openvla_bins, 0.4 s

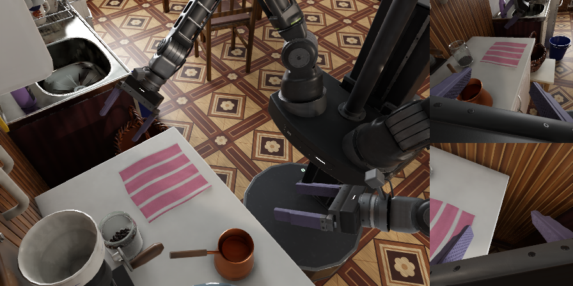R -280 -55 922, -62 76 22, -78 -63 -3, 110. L 169 127 683, -80 -1 60, 57 -33 75, 110. Camera 1659, 0 -63 -77

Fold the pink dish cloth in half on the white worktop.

130 172 121 111 171 118 255 128 128 128 128 128 128 255
